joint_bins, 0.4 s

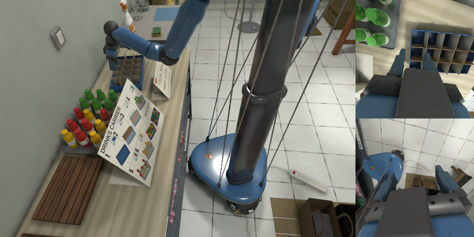R joints 49 4 110 0 -114 -49, 321 -495 974, 0 0 -100, 0 -100 0, 94. L joints 50 20 91 -5 -98 20, 397 625 996, 8 23 -97, 95 -32 0, 44. Torso joints 798. Base. Camera -736 491 1761, 64 -11 -76, -25 -96 -7

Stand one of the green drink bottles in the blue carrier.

128 128 128 128 128 128 255 165 112 134 137 142 89 118 128 128 128 128
